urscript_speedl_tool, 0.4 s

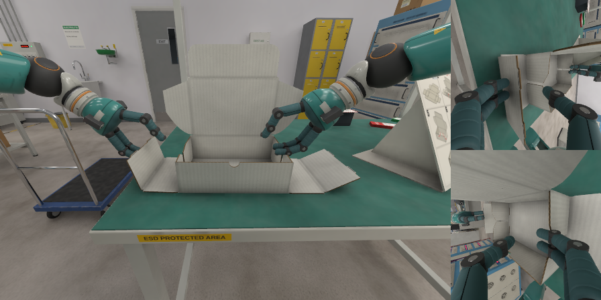R 115 147 359, -74 66 12, 67 74 8, 35, tips 0 -27 146, 12 25 147, -12 26 147. L -184 168 376, 74 66 9, 67 -73 -13, 54, tips 0 36 146, 12 -35 146, -12 -35 147. Base. Head 0 26. Camera 241, 0 43 90, 100 0 0

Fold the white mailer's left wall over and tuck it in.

speedl(in_tool([0.000, 0.000, 0.000, 0.00, 0.00, 0.00]), a=5) # right
rq_move(148) # right
set_thumb([0.000, 0.000, 0.000]) # right
set_index([0.000, 0.000, 0.000]) # right
set_middle([0.000, 0.000, 0.000]) # right
speedl(in_tool([0.002, -0.001, 0.001, 0.01, 0.01, 0.00]), a=5) # left
rq_move(146) # left
set_thumb([0.000, 0.000, 0.000]) # left
set_index([0.000, 0.000, 0.000]) # left
set_middle([0.000, 0.000, 0.000]) # left
set_base([0.000, 0.000, 0.000])
set_head([0.00, 0.00])
